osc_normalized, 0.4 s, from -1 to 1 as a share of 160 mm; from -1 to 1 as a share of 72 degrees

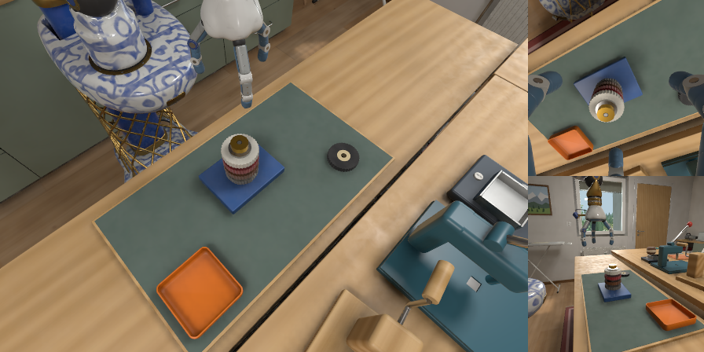R 463 64 1045, 1 0 -100, 84 55 0, 118, tips 0 -67 147, 58 33 147, -58 33 147. Base. Camera 786 -190 1411, -33 35 -88, 69 72 2

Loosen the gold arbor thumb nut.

[0.086, -0.071, -0.037, 0.005, -0.004, -0.665, -0.27, 0.000, 0.055, 0.001, -0.068, -0.038, -0.001, 0.068, -0.038, -0.001, 0.000, 0.000, 0.000]
